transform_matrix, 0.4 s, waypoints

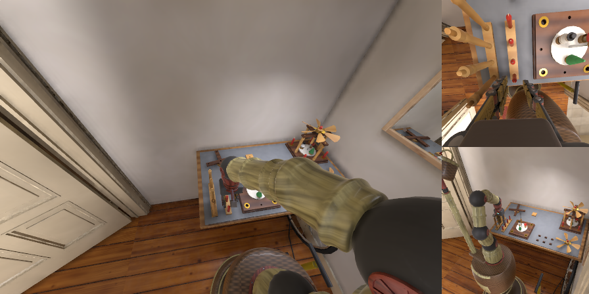R 357 157 135, 1 -1 -100, 13 -99 1, 37. Base. Camera 54 194 825, 69 1 -72, 2 -100 0
matrix: 0.991 0.135 0.015 0.357 0.135 -0.991 -0.013 0.157 0.013 0.015 -1.000 0.135; gripper: 0.037
base: 0.000 0.000 0.000

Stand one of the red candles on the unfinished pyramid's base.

matrix: 0.985 0.174 0.007 0.354 0.174 -0.985 -0.003 0.159 0.006 0.004 -1.000 0.061
